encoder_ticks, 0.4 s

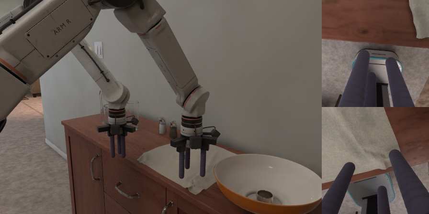R joints 136 4 0 97 7 -45 -16, 627 -263 52, 0 0 -100, 48 -88 0, 62. L joints 131 2 28 104 -26 -44 79, 558 60 26, 0 0 -100, 31 -95 0, 31. Torso joints 682. Camera 47 -792 457, 63 74 -24, 76 -65 0
3591,2092,2052,3148,2128,1536,1870,62,3544,2074,2363,3228,1749,1546,2943,31,682

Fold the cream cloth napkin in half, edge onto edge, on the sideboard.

3584,2094,2048,3145,2130,1540,1873,62,3482,2094,2425,3138,1709,1455,2815,44,683
